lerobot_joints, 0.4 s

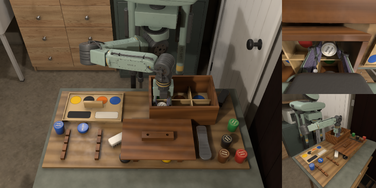R joints 54 103 -69 127 113 -99 69, 568 77 79, 0 0 -100, 15 -99 0, 42. Torso joints 566. Base. Camera 1466 131 1097, -68 -11 -72, -15 99 -1
{"j1.pos": 53.6, "j2.pos": 102.7, "j3.pos": -68.6, "j4.pos": 126.8, "j5.pos": 113.2, "j6.pos": -98.8, "j7.pos": 68.8, "grip.pos": 35, "t1.pos": 566.0, "forward.pos": 0.0, "left.pos": 0.0, "turn_left.pos": 0.0}

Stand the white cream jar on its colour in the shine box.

{"j1.pos": 53.7, "j2.pos": 101.4, "j3.pos": -70.6, "j4.pos": 128.1, "j5.pos": 111.1, "j6.pos": -97.7, "j7.pos": 69.2, "grip.pos": 28, "t1.pos": 566.1, "forward.pos": 0.0, "left.pos": 0.0, "turn_left.pos": 0.0}
